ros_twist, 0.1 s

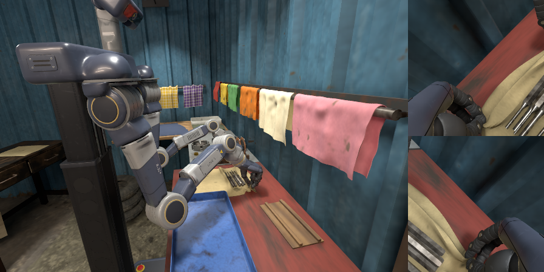R 496 -16 849, 4 0 -100, 98 20 4, 0, tips 18 46 122, 25 57 125, 6 54 123, -10 43 56, -22 42 51. L 492 191 849, 3 -1 -100, -98 21 -4, 0, tips 18 -54 119, 23 -58 125, 5 -46 120, -11 -43 56, -22 -42 51. Base. Camera 244 -713 1290, 9 95 -29, 99 -11 -5

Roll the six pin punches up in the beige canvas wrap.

right_twist: {linear: {x: 0.001, y: -0.001, z: 0.013}, angular: {x: 0.00, y: 0.00, z: 0.00}}
right_gripper: {position: 0.000}
right_thumb: {thumb_x: 0.000, thumb_y: 0.000, thumb_z: 0.000}
right_index: {index_x: 0.000, index_y: 0.000, index_z: 0.000}
right_middle: {middle_x: 0.000, middle_y: 0.000, middle_z: 0.000}
right_ring: {ring_x: 0.000, ring_y: 0.000, ring_z: 0.000}
right_little: {little_x: 0.000, little_y: 0.000, little_z: 0.000}
left_twist: {linear: {x: 0.000, y: 0.000, z: 0.013}, angular: {x: 0.00, y: 0.00, z: 0.00}}
left_gripper: {position: 0.000}
left_thumb: {thumb_x: 0.000, thumb_y: 0.000, thumb_z: 0.000}
left_index: {index_x: 0.000, index_y: 0.000, index_z: 0.000}
left_middle: {middle_x: 0.000, middle_y: 0.000, middle_z: 0.000}
left_ring: {ring_x: 0.000, ring_y: 0.000, ring_z: 0.000}
left_little: {little_x: 0.000, little_y: 0.000, little_z: 0.000}
cmd_vel: {linear: {x: 0.000, y: 0.000}, angular: {z: 0.00}}
